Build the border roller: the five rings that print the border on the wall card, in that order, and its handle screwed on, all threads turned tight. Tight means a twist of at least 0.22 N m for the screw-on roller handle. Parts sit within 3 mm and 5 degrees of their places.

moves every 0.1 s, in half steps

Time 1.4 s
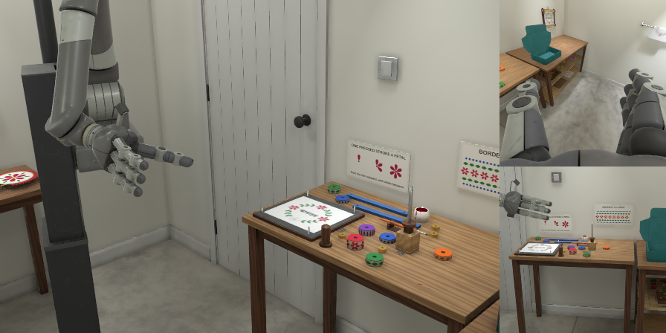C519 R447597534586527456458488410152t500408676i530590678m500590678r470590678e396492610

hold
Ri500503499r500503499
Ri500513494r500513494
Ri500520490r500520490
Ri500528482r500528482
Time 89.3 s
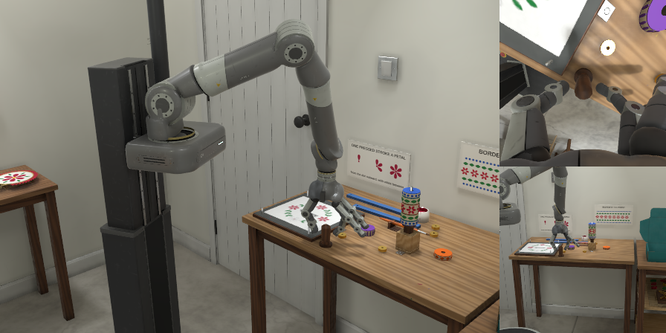C519 R554697659500600501595500468049t500463676i530625657m500535678r470624657e526542620

hold
Rt500504500m500496500
Rt500512500m500489500
Rm500488500
Rt500512500m500488500
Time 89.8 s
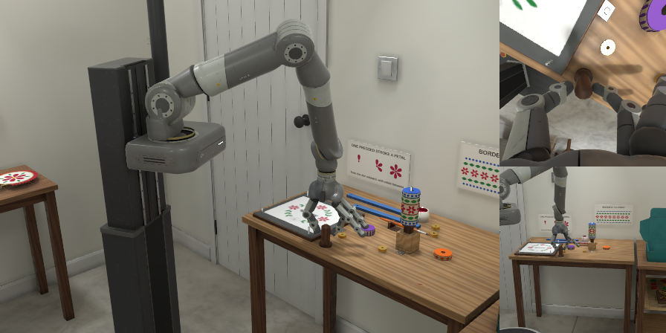C519 R554697659500600501595500468033t500471676i530625657m500527678r470624657e526542620

Rt500503499i500499501m500495499r500499501
Rt500510497i500495504m500485495r500495504
Rt500518493i500493506m500472488r500493506
Rt500523491i500493506m500466484r500492506
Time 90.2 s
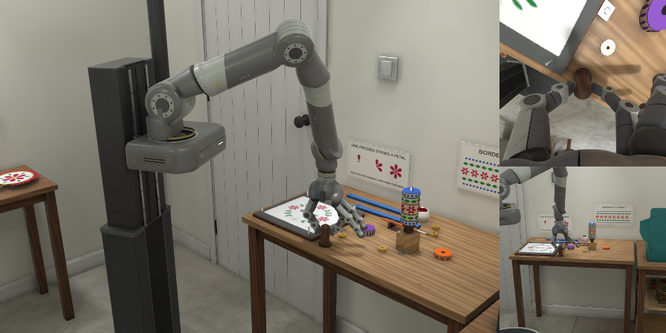C519 R554697659500600501595500468025t500475675i530620661m500523678r470619661e526542620

Rt500522491i500492506r500492506
Rt500523491i500492506m500466484r500492506
Ri500492506r500492505
Ri500492505r500492505
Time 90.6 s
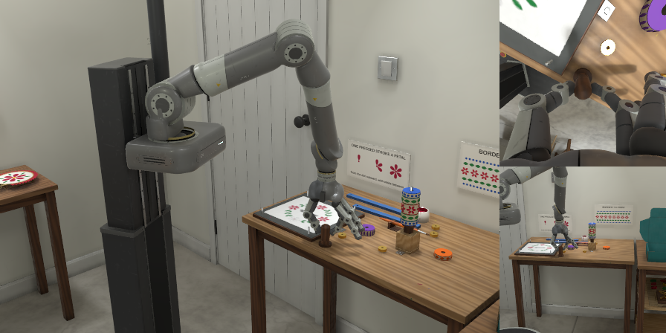C519 R554697659500600501595500468025t500475675i530611668m500523677r470610668e526542620

Ri500492505m500465484r500492505
R500496500i500493504r500492505
R500482500i500493504r500492505
R500464500i500494503r500493504
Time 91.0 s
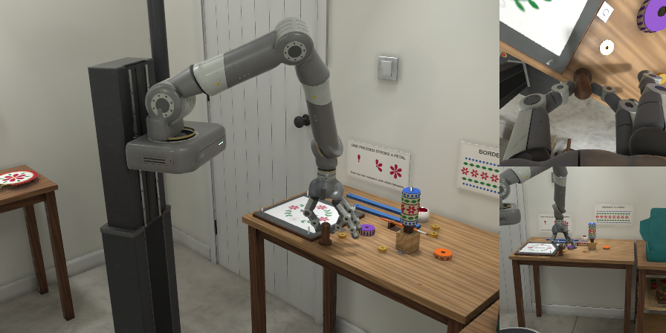C519 R554695659500600501595500468025t500475675i530602673m500523677r470600674e525541619

R500436500
R503412499500498500500i500496502e463442476
R515402497500496500500e459444470
R531402493499492502500i500497501r500499500e462454469
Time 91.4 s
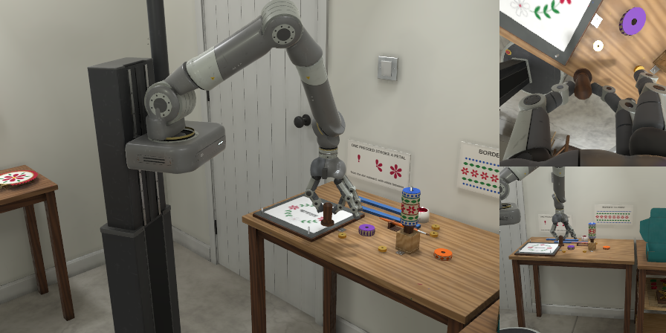C519 R556675659501600500596500470025t500475675i530597675m500523677r470597676e517529615

R552410491499484502500e471472469
R569422489499476502500
R582428486500472500500i500499500r500498501
R583432487500472500500
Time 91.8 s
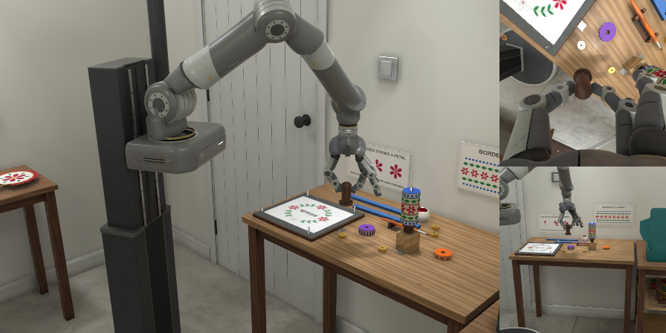C519 R569659657500600500599500486025t500475675i530595676m500523677r470596676e513524609

R583434487500472500500
R586436486500474500500
R587440484500476500500e518522500
R589444485500476500500e524530506
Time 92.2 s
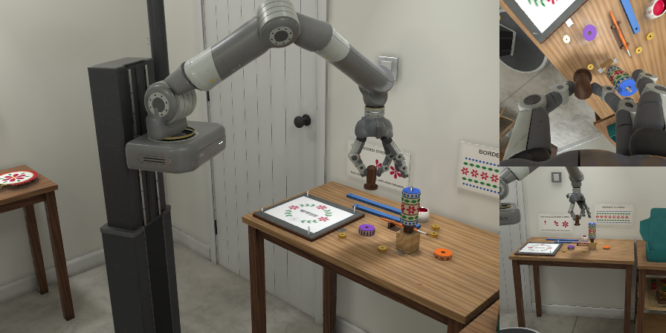C519 R591643653500600500600500508025t500475675i530595676m500523677r470595677e515528609

R594452484500472500500
R598462486500470500500
R593482485498468499500
R583498487499468497500
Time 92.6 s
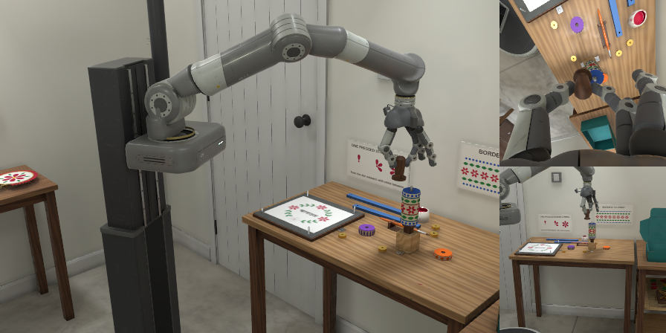C519 R611637650499600500595501531025t500475675i530595676m500523677r470595677e523538615

R562508489499476497500
R538510493499484497500
R518506496499492497500
hold
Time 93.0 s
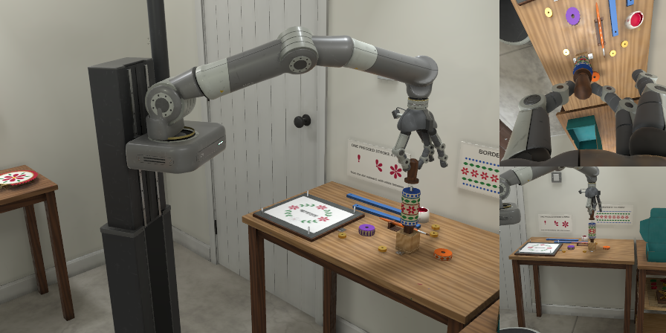C519 R619639649499600500591501541025t500475675i530595676m500523677r470595677e528547619

hold
hold
hold
R500502500
R501506498
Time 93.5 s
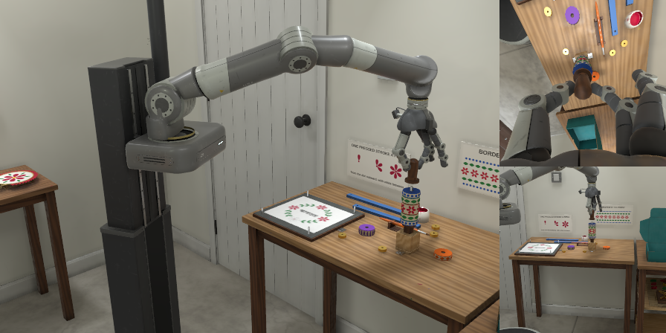C519 R619639649500600500591500541025t500475675i530595676m500523677r470595677e528547619

R501510498
R501512498
R500512500
R500510500
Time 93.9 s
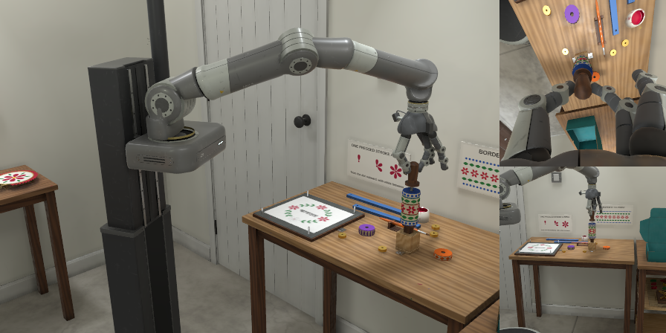C519 R619641649500600500591500541025t500475675i530595676m500523677r470595677e528548619

R500510500
R500510500
R498510499
R498510499
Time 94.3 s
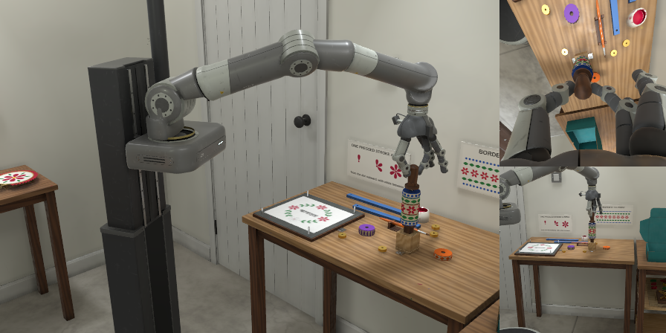C519 R619644649500600500591500541025t500475675i530595676m500523677r470595677e528549619

R498510499
R500510500
R500500500
hold
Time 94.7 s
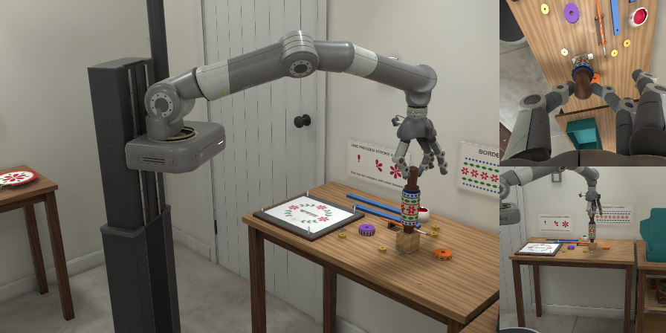C519 R619645648500600500591500541025t500475675i530595676m500523677r470595677e528549619

R500500500
hold
hold
hold
R500500500500530500500
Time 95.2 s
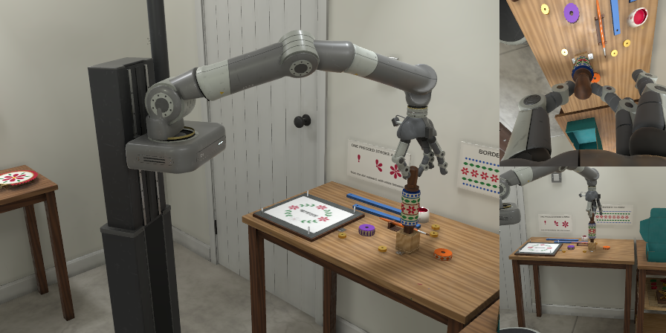C519 R619645648500600500593500538025t500475675i530595676m500523677r470595677e528549619

R500500500500564500500
R499502502500586500500e499482529
R498502499500598500500e497470553
R500500500500602500500e495472556
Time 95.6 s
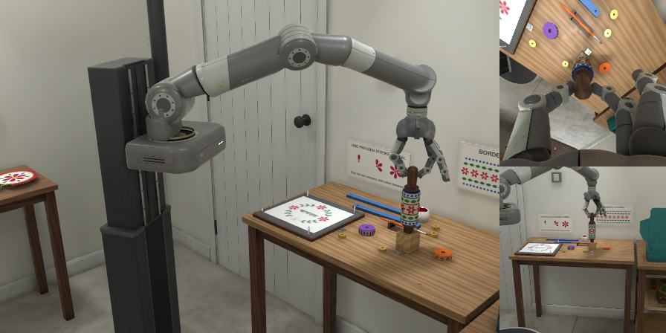C519 R619645649500600500596500471025t500475675i530595676m500523677r470595677e528545625

R500500500500600500500
R501500498500600500500
R501500498500600500500
R500500500500598500500
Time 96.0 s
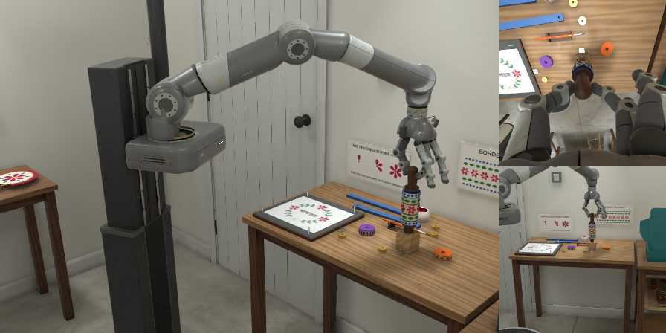C519 R619645648500600500548500412025t500475675i530595676m500523677r470595677e527543632

R500500500500598500500
R500500500500600500500
R500500500500600500500
R499500502500600500500
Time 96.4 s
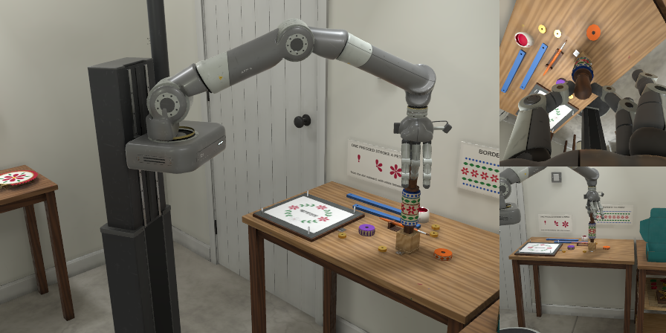C519 R619645648500600500473500404025t500475675i530595676m500523677r470595677e527542636

R500500500500602500500
R500500500500602500500e499500515
R500500500500604500500
R500500500500596500500
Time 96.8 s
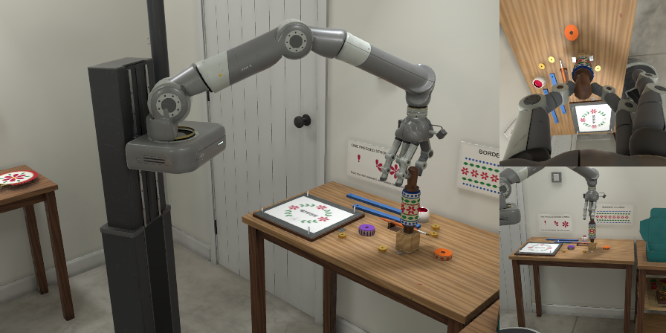C519 R619645648500600500412500452025t500475675i530595676m500523677r470595677e527541641

R500500500500582500500
R500500500500554500500
R500500500500522500500
hold
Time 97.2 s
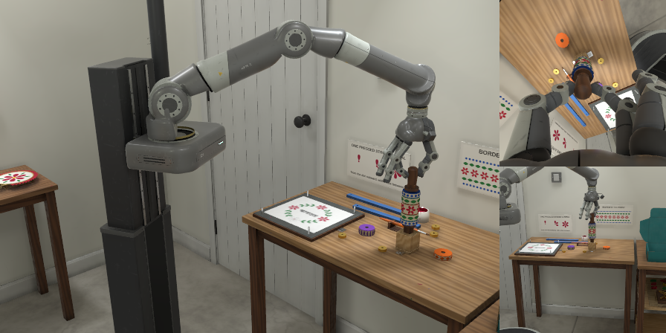C519 R619645649500600500401500484025t500475675i530595676m500523677r470595677e526542644

hold
Rt500516494m500475490
Rt500505499m500492498
Rt500499500m500501500
R500502500500494500500t500498500m500502500
R500502500500468500500t500497500m500503500
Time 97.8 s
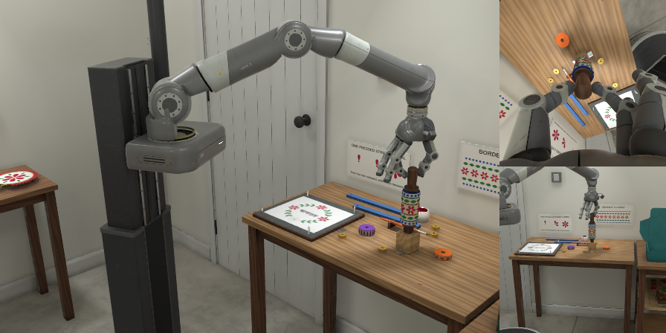C519 R619645649500600500402500483028t500474676i530595676m500525678r470595677e527542644

R501502498500440500500t500497500
R499500497501420498500
R498498499501408498500
R500498500500402500500t500498500i500514493m500501500r500515492e500500473
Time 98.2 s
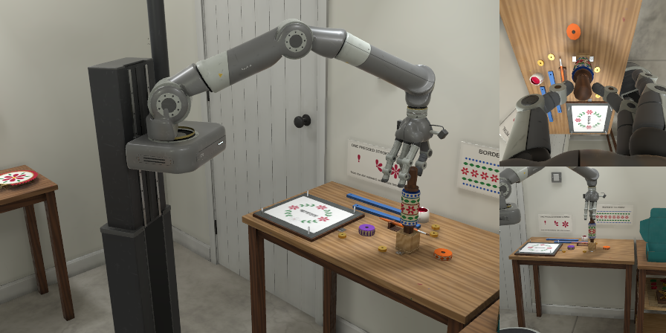C519 R619645648500600500428500430033t500471676i530595676m500527678r470595677e526541640

R502500501500400500500i500517491r500520488
R501500498500400500500i500521488m500501500r500521487
R498500499500402500500i500516489m500501500r500516489
R497500501500402500500i500512490r500511491
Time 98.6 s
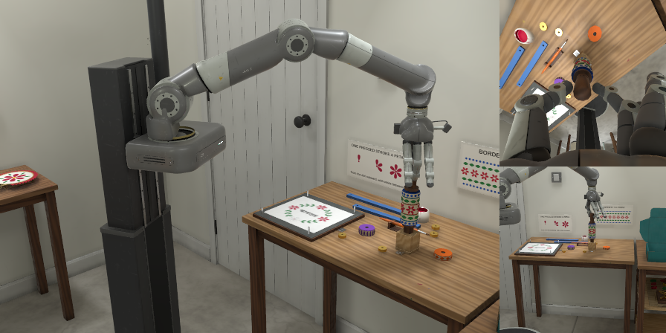C519 R619645648500600500488500401035t500469676i530615665m500528678r470615665e527542635

R500500500500402500500i500506495r500507494
R500500500502400501500
R500500500500400500500i500503497r500505496
R500498500500402500500i500504497
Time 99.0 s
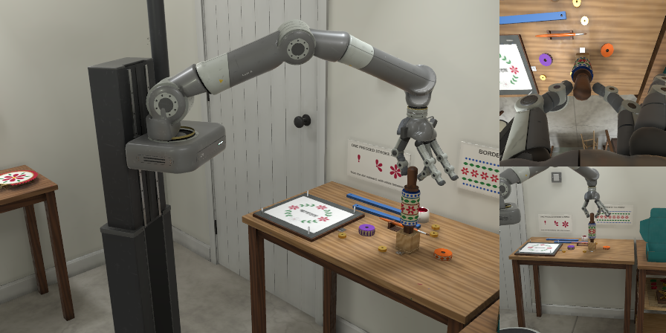C519 R619645649500600500568500427036t500469676i530622659m500529678r470621660e527543632

R500498500500402500500e502508479
R499500497500400500500
R498500499500400500500
R500500500500402500500
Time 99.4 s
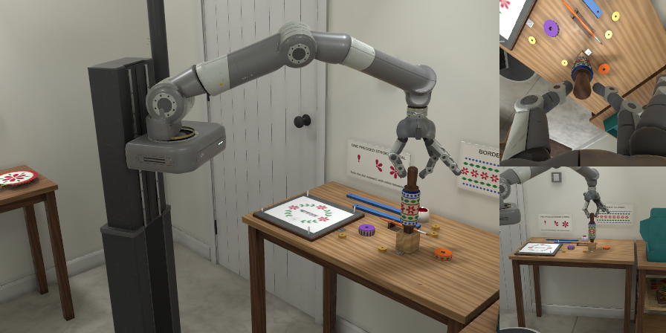C519 R619645648500600500600500496036t500469676i530624657m500529678r470625657e528544627

R500500500500402500500
R500500500500402500500
R500500500500402500500
R500500500500400500500
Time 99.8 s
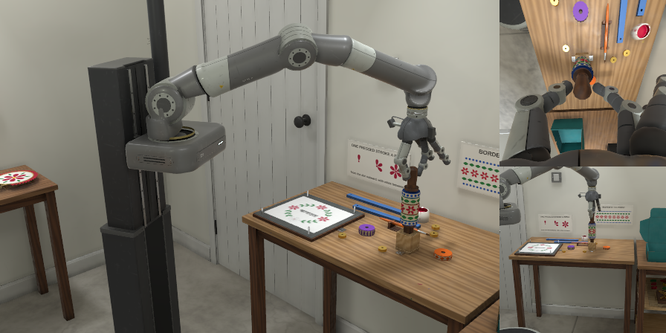C519 R619645649500600500575500566036t500469676i530624657m500529678r470625657e528545625

R500500500500400500500e501510485
R498500499500402500500
R498500499500402500500
R500500500500404500500
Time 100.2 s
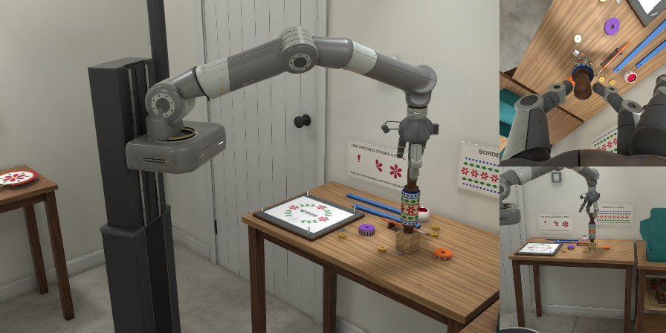C519 R619645649500600501507499600036t500469676i530624657m500529678r470625657e528547622

R500500500498406499500
R500500500498416499500
R500498500500430500500
R500498500500456500500e503508490
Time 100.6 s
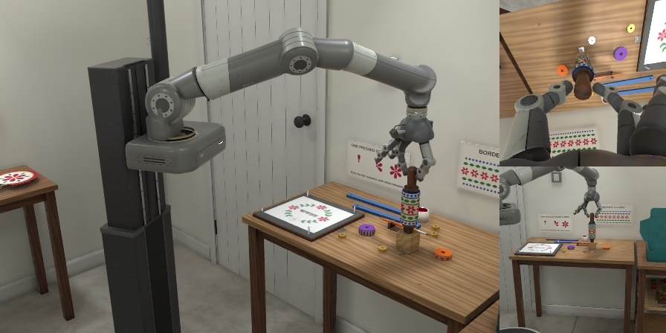C519 R619645649500600500446500584036t500469676i530624657m500529678r470625657e528548621

hold
hold
hold
Rt500503500m500497500
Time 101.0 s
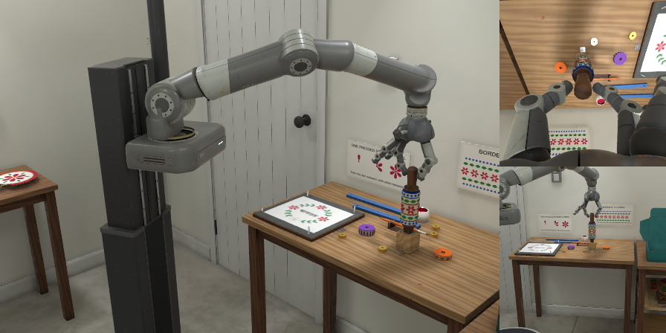C519 R619645649500600500440500580036t500469676i530624657m500529678r470625657e528548620

R500500500500502500500t500505500m500495500
Rm500495500
R500500500500506500500t500505500m500495500
R500500500500532500500t500501500m500498500
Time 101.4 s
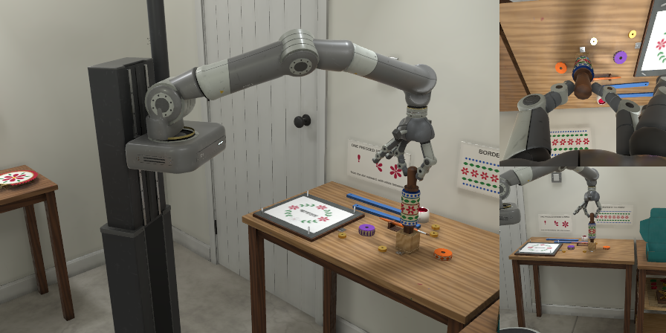C519 R619645649500600500445500583029t500473676i530624657m500525679r470625657e528548620

R500500500500560500500t500508497i500497503m500486495r500497503
R500500500500578500500t500517493i500493506m500473488r500494506
R498500499500590500500t500523490m500464483r500493506
R498500499500596500500t500522491i500492506m500466484r500492506
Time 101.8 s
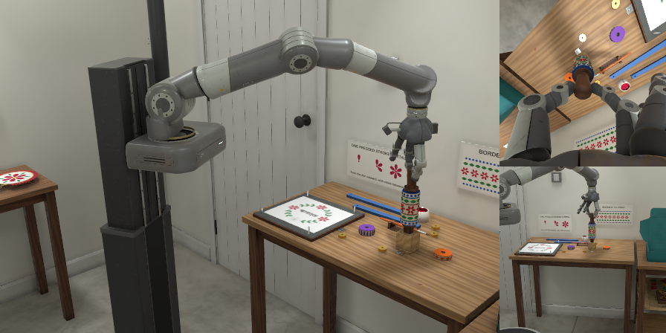C519 R619645649500600500505500600025t500475675i530618662m500523677r470619662e528547622

R500498500500598500500t500522491i500492506m500465484r500492506
R500498500500598500500i500492506r500492506
R500498500500598500500i500492505r500492505e499496506
R498498499500600500500i500492505m500466484r500492505
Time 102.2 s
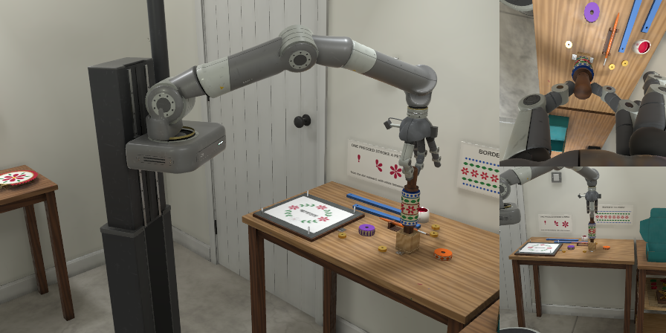C519 R619645649500600500573500569025t500475675i530609669m500523677r470609669e528546624

R498498499500600500500i500492505r500492505
R499498502500600500500i500492505r500492505
R499498502500600500500i500493504r500492504
R500498500500598500500
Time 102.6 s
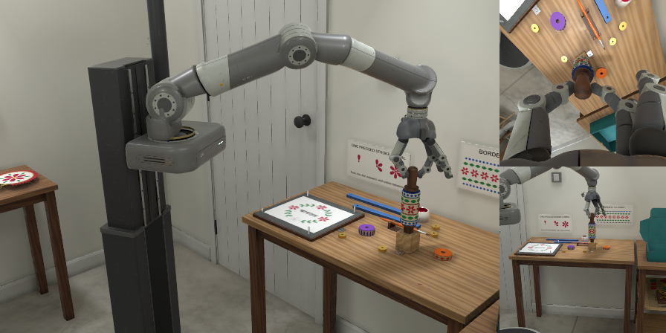C519 R619645648500600500600500498025t500475675i530600674m500523677r470600674e528545627

R500498500500596500500
R500498500500574500500i500498501r500496502
R500498500500546500500e500500500
R500498500500534500500
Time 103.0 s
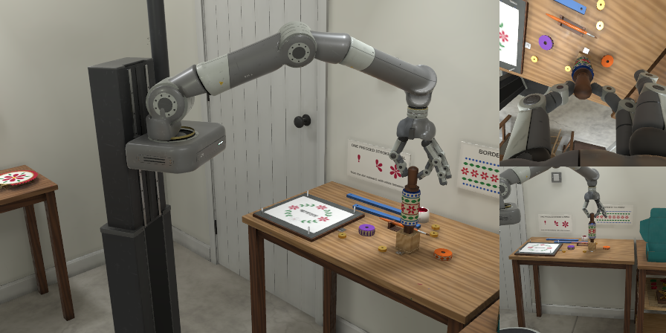C519 R619645648500600500587500450025t500475675i530598675m500523677r470595676e528544630

R500498500500534500500
R499498502500532500500
R499498502500532500500
R500498500500532500500t500521492i500499500m500468486r500499500
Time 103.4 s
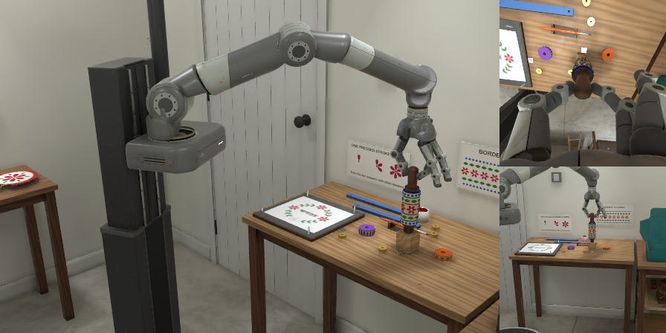C519 R619645649500600500571500429025t500475675i530598675m500523677r470595677e528544631

R498498499500532500500
R498498499500534500500t500522491i500498500m500466484
R500498500500534500500i500498501
R500498500500532500500r500501500
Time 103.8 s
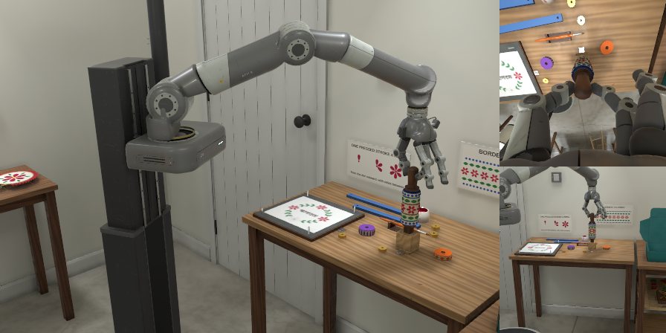C519 R619645648500600500550500414025t500475675i530596676m500523677r470594677e527543632

R500498500500534500500
R500498500500558500500t500521492i500499500m500468486
R500498500500586500500
R500500500500598500500t500522491m500466484
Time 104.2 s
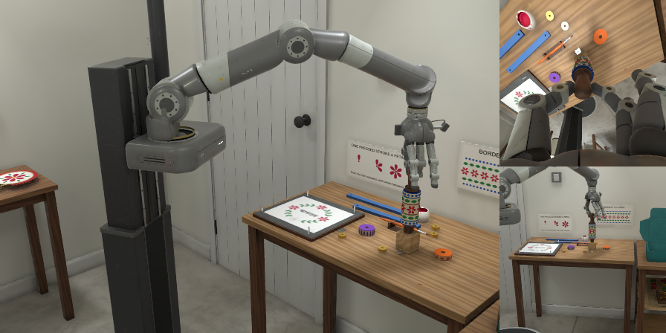C519 R619645649500600500500500400025t500475675i530594676m500523677r470595677e527542635

R500500500500598500500e496496512
R498500499500598500500
R498500499500600500500
R500500500498600499500
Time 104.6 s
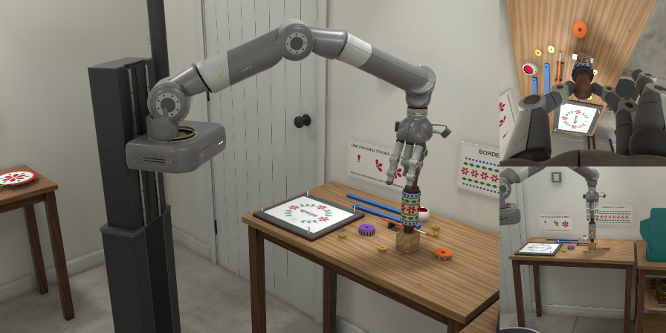C519 R619645649500600500438500422025t500475675i530594676m500523677r470595677e527542638

R500498500498598499500
R500498500500588500500
R500500500500572500500
R501498498500542500500
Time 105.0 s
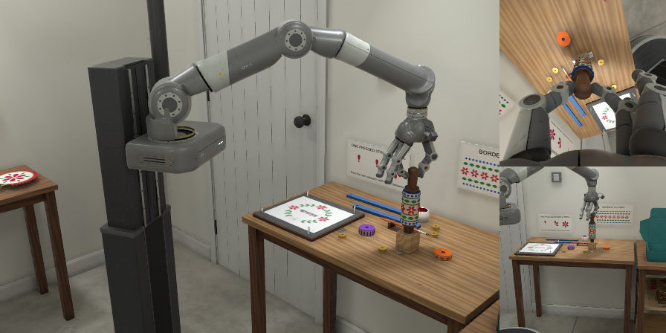C519 R619645649500600500402500481025t500475675i530594676m500523677r470595677e527542643

R500498500500514500500
Rt500521492m500468486r500499500
Rt500515495i500498501m500476491r500498500
Rt500509497i500497501m500484495r500497501
Ri500498501r500499500
Ri500501500r500501500
R499498497t500510497
hold
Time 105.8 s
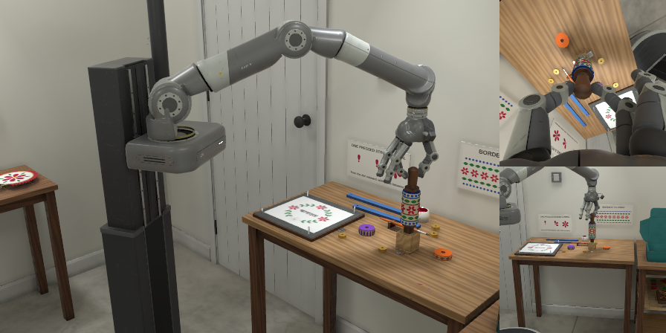C519 R619645649500600500401500484026t500474675i530594677m500524678r470593677e527542644

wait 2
Rt500506498m500491497
Rt500501500m500499500
Rt500499500m500501500
R500498500500494500500t500497500m500502500
R500500500500468500500t500496500m500503500
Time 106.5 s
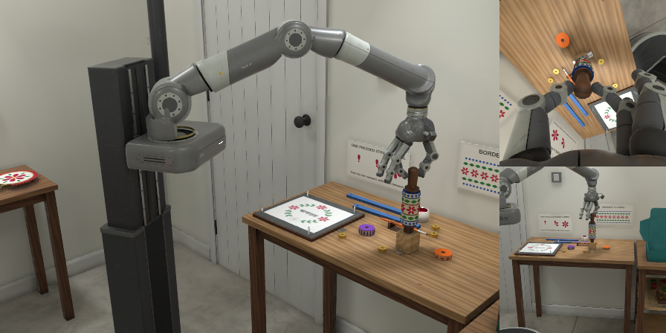C519 R619645648500600500402500478031t500472676i530594677m500526678r470594677e526542644

R500500500500440500500e501500480
R498500499500420500500t500498500
R498500499500406500500i500502499r500502499
R499500502500400500500i500516491m500501500r500516491
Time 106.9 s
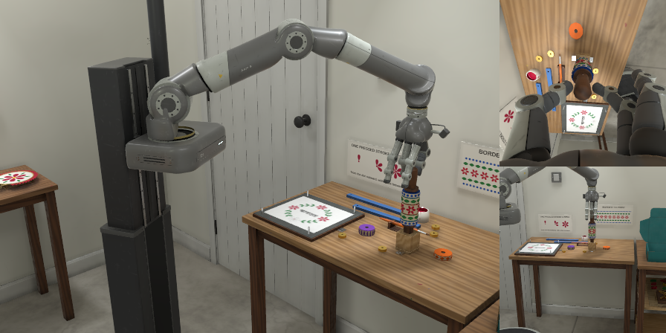C519 R619645648500600500436500423035t500470676i530595676m500528678r470595676e527541639

R500500500500402500500i500523487r500520489
R500500500502402501500t500499500i500523485r500520488
R498500499502400501500i500515489r500517488
R500500500500400500500r500512491
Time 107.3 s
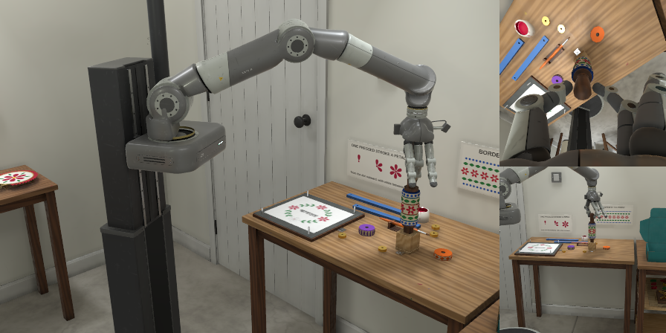C519 R619645648500600500508500400036t500469676i530617663m500529678r470619662e527542635

R500500500500402500500i500507494
R500500500500402500500r500504497e502506474
R501500498500400500500i500505496
R499498497502402501500i500504496
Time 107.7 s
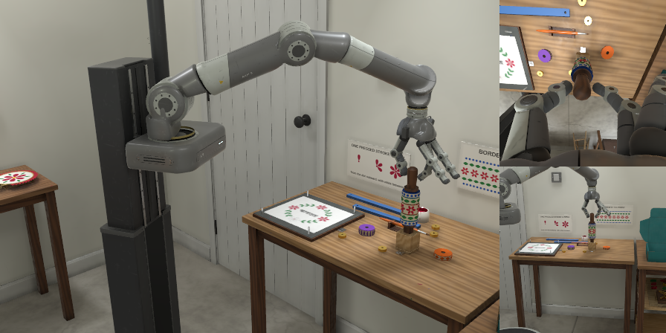C519 R619645648500600500575500434037t500469676i530623659m500529678r470623658e528543631

R500498500502402501500i500502498r500501499
R499500502500400500500r500502498
R500500500500400500500
R498500499500402500500
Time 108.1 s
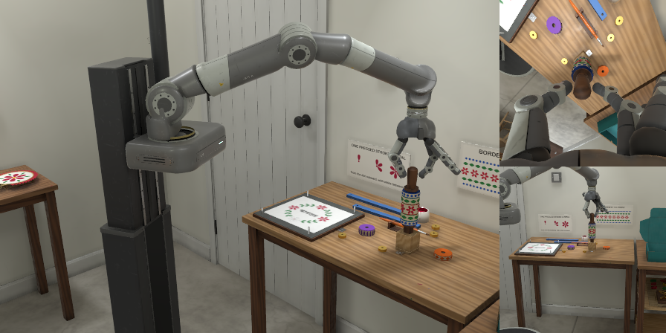C519 R619645649500600500600500495037t500469676i530624657m500529678r470623659e528544628

R498500499500402500500
R500500500500400500500r500503497
R501500498500400500500
R500500500500402500500e502510483
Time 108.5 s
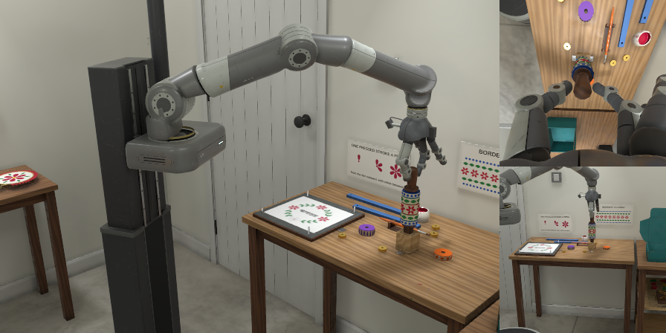C519 R619645648500600500568500573037t500469676i530625657m500529678r470623659e528545625

R500500500500402500500
R501500498500402500500
R500500500500402500500
R500500500500402500500
